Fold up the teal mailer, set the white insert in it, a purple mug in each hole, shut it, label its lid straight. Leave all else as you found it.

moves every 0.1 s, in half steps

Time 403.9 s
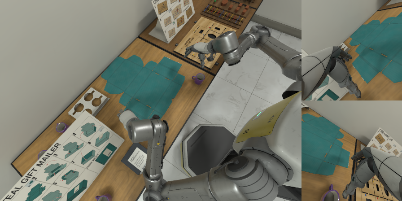C566 R558669388500600500431500573104t509490633i525612635m507613635r489613631e646651413 L471675298500600500569500427103t509510633i525388635m507387635r489387631e502686218

R502498499 L502498499
E498510
E492532
E486555
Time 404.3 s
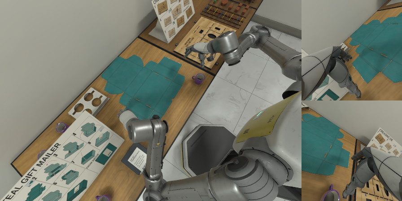C566 R558669388500600500431500573104t509490633i525612635m507613635r489613631e646651413 L471675298500600500569500427103t509510633i525388635m507387635r489387631e502686218

E483564
E487551
hold
hold
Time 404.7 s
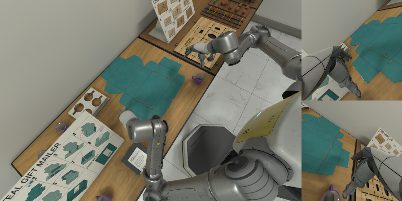C566 R558669388500600500431500573104t509490633i525612635m507613635r489613631e646651413 L471675298500600500569500427103t509510633i525388635m507387635r489387631e502686218

hold
hold
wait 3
R503494500 L503494500
R503484500e500486500 L503484500e500486503
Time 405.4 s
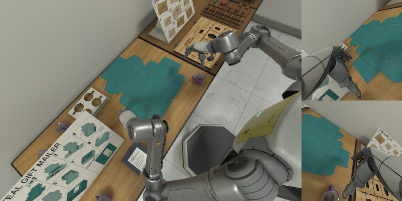C566 R558668388500600500431500573104t509490633i525612635m507613635r489613631e646651413 L471675298500600500569500427103t509510633i525388635m507387635r489387631e501686218

R503472500e501472499 L503470500e501470501
R501460499e501462499 L501458499e500460500
R501450499e497456500 L501450499e496454504
R501444499e496452501 L501444499e493452507
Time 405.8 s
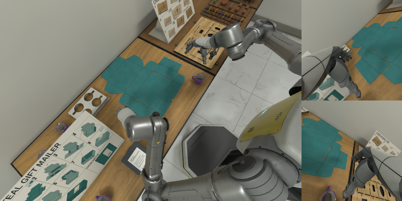C566 R558659388500600500431500573104t509490633i525612635m507613635r489613631e646643413 L471665298500600500569500427103t509510633i525388635m507387635r489387631e501678218

R503452500e499456501 L503450500e496454504
R503458500e500460500 L503458500e499458501
R503458500e500460500 L501458499e499460501
R501458499e500460500 L501458499e500460503
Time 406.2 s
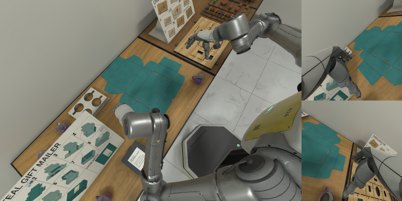C566 R558649388500600500431500573104t509490633i525612635m507613635r489613631e646633413 L471655298500600500569500427103t509510633i525388635m507387635r489387631e500668218

R501458499e500460500 L503458500e500460503
R501460499e500460500 L503458500e501460501
R503458500e500460500 L501456499e500458500
R503458500e500460500 L501458499e500458500
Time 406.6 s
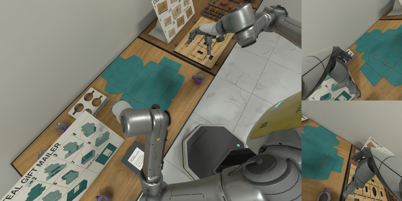C566 R558640388500600500431500573104t509490633i525612635m507613635r489613631e646624413 L471646298500600500569500427103t509510633i525388635m506387635r489387631e501659218

R503458497e500460500 L503458500e500460503
R501458499e500460500 L503456500e500460503
R503462500e501462499 L503462500e503460500
R503472500e504470499 L501472499e506468497
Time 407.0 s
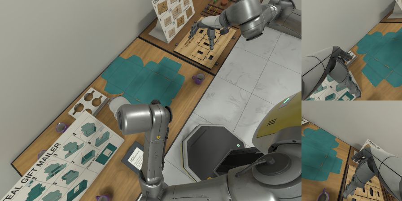C566 R558632388500600500431500573104t509490633i525612635m507613635r489613631e646615413 L471638298500600500569500427103t509510633i525388635m507387635r489387631e501650218

R503486497e501484499 L501486499e504484499
hold
hold
R501496501 L503496500
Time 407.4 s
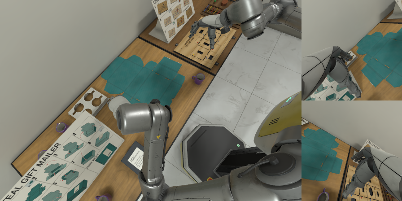C566 R558631388500600500431500573104t509490633i525612635m507613635r489613631e646613413 L471638298500600500569500427103t509510633i525388635m507387635r489387631e502648218

hold
Rm500499500r500499500
R507510493500504500500t501504501i500496501m500496500r500496500e504498501
R513530487500508500500t501507501i500493501m500493500r500493500e507494502
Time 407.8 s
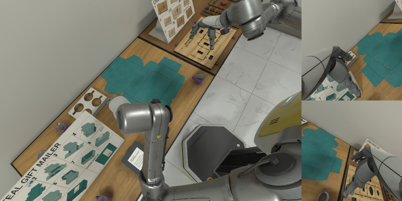C566 R559633387500600500433500574101t509493634i525609636m507610635r489610631e646613413 L471637298500600500569500427103t509510633i525388635m507387635r489387631e502648218

R519554482500514500500t502509500i500490500m500490500r500491500e510514496
R524572476500518500500t502510500i500490499m500490500r500490500e509542486
R529584472500522500500t502510500i500491499m500489500r500489500e509564478
R532590469500524500500t500505500i500499500m500498500r500495500e507568473
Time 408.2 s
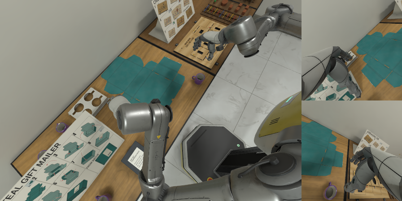C566 R564650382500600500444500583075t511505634i525596635m506597635r489597631e648621410 L471637298500600500569500427103t509510633i525388635m507387635r489387631e502648218

R532592469500524500500t500499500i500499500m500499500r500499500
R532592469500524500500t500501500i500497500m500498500r500498500
R529592472500522500500t500507500m500497500
R524590476500518500500t500499500i500499500m500499500r500499500e515552466
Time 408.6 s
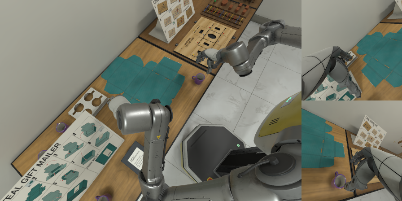C566 R570670376500600500459500591070t512509634i525594635m506595635r489595631e651636403 L471637298500600500569500427103t509510633i525388635m507387635r489387631e501648218

R517578483501512499500t500501500i500499500m500498500r500499500e515536475
R510560490501506499500e512524483
R506536494500502500500
hold
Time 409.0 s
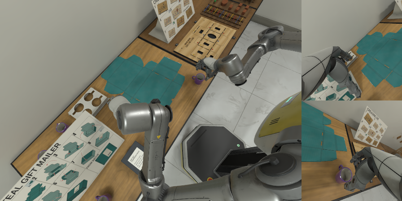C566 R572681374500600500463500593069t512508634i525594635m506594635r489594631e654642398 L471637298500600500569500427103t509510633i525388635m507387635r489387631e502648218

R503500500
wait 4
R503496500
hold
hold
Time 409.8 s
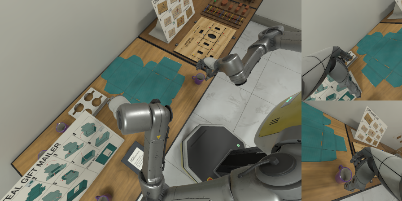C566 R572681374500600500463500593069t512508634i525594635m506594635r489594631e654642398 L471637298500600500569500427103t509510633i525388635m507387635r489387631e502648218

R503512500
R504526499
R504532499
R503532500
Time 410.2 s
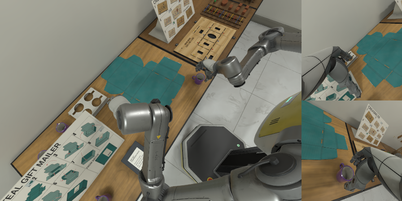C566 R572686374500600500463500593069t512508634i525594635m506594635r489594631e656643397 L471637298500600500569500427103t509510633i525388635m507387635r489387631e502648218

R501532499
R501526499e503504497
R503514500
hold
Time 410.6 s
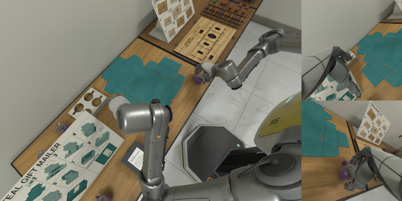C566 R572692374500600500463500593069t512508634i525594635m506594635r489594631e657645396 L471637298500600500569500427103t509510633i525388635m507387635r489387631e502648218

hold
hold
Rt500502500i500496500m500496500r500497500
Rt501506500i500492500m500493500r500493500
Rt501509500i500490500m500491500r500490500
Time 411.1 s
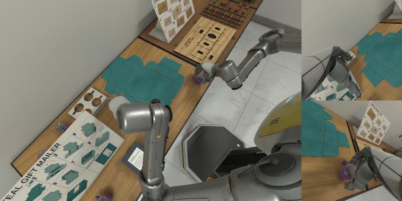C566 R572692374500600500463500593063t512510634i525589635m506590635r489591631e657645396 L471637298500600500569500427103t509510633i525388635m507387635r489387631e502648218

Rt502510500i500490500m500490500r500489500
Rt502510500m500490500r500490500
Rt500498500i500502500m500499500r500495500
Rt500509499i500495499m500499499r500498500
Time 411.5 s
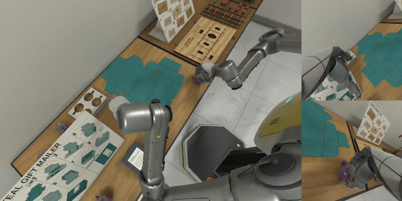C566 R572692374500600500463500593051t513516634i525584635m506583636r489578631e657645396 L471637298500600500569500427103t509510633i525388635m507387635r489387631e502648218

Rt501521496i499489498m500495498
Rt502529493i499484497m500492497
Rt502527494
Rt502528494i498481497m500489498r500497500
Rt502527494
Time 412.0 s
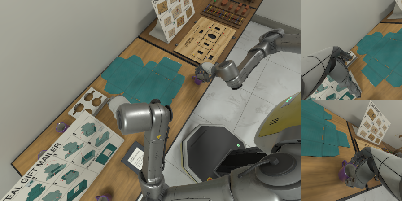C566 R572692374500600500463500593047t513519634i525583635m507582635r489577631e657645396 L471637298500600500569500427103t509510633i525388635m507387635r489387631e502648218

Rt502528494
Rt502528493
Rt502528493
Rt502528493
R500488500t502528493
R500466500t502528493
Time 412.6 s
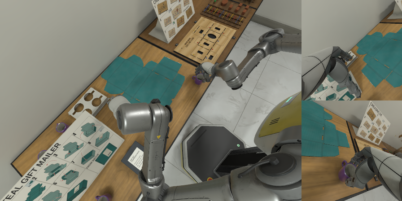C566 R572691374500600500463500593047t513519634i525582636m507582636r489575631e657645396 L471637298500600500569500427103t509510633i525388635m507387635r489387631e502648218

R491446508500498500500t502528493
R476436524500492500500t502528493e480460531
R455446543500482500500t502528493m500489497
R437470561500476500500t502528493
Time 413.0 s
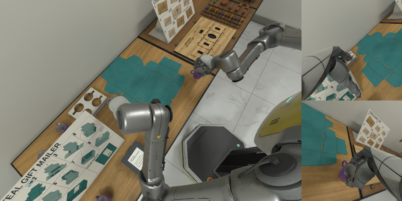C566 R566679379500600500457500590047t513519634i525583636m507582636r489575631e653637402 L471637298500600500569500427103t509510633i525388635m507387635r489387631e502648218

R428488572500472500500t502528493e485450531
R427494574500470503500t502528493e484452527
R425496575500472503500t502528493e483458522
R425496575500472503500t502528493e476462518
